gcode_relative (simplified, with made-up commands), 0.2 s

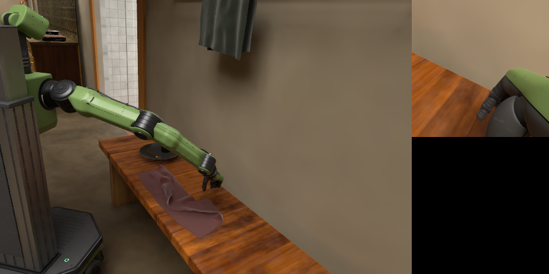R 243 -723 76, 17 28 -95, 79 -62 -4, 17, tips 15 24 125, 16 69 126, 6 43 74, -10 40 66. Camera -913 -887 796, 92 15 -37, 19 -98 7

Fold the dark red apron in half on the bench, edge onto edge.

G91 G1 X0.8 Y-1.2 Z-16.6 A0.0 B0.0 C0.0 S16.8
